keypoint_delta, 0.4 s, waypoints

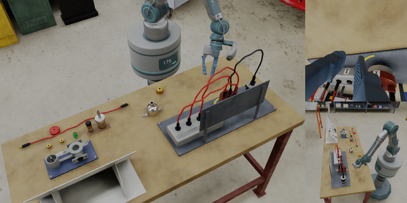R 243 1097 1193, -18 85 -50, 98 9 -19, 21. Base. Camera 1212, -4 73 68, 100 6 0

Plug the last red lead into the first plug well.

R366500428469516607460529587
